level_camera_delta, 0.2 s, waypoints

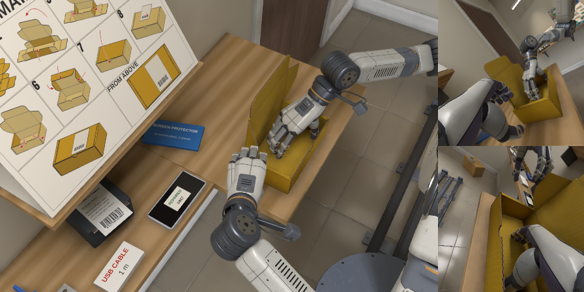R 193 974 755, -3 100 -1, -85 -3 -53, 96, tips 16 -10 123, 21 103 125, 4 103 125, -13 104 121, -27 101 104. L 78 879 594, 11 81 58, -15 59 -79, 60, tips 15 -9 124, 21 -85 125, 4 -84 125, -12 -84 122, -27 -87 109. Base. Camera 1809, 0 79 61, 100 0 0

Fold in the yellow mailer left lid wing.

R503511501500500498487t502505501m500496501l500501499 L499499501500500500501t500500500i500500500m500499500 B500500500
